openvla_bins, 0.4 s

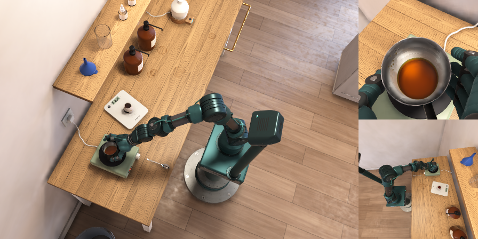R -354 158 1713, -76 37 54, -18 -91 38, 89, tips 0 -55 144, 35 53 147, 12 52 147, -12 53 147, -35 53 147. Camera 1797, 7 -40 -92

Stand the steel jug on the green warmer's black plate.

149 117 111 128 128 128 211 128 125 128 128 130 128 128 131 128 128 131 128 128 131 128
